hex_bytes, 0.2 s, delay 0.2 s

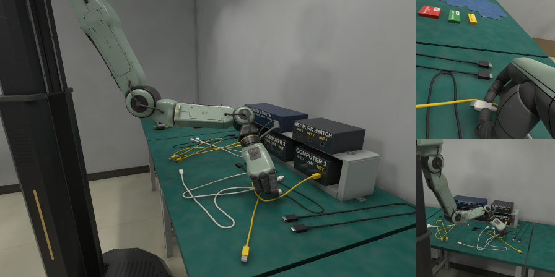R 202 388 651, 36 93 -3, -12 1 -99, 2, tips 22 41 128, 24 71 130, 8 54 76, -13 52 67. Base. Camera 1211, -1 30 95, 100 2 0

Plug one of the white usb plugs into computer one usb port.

8097DB7F28117FA7ECFFF800800800800800800800800800800800800800800800
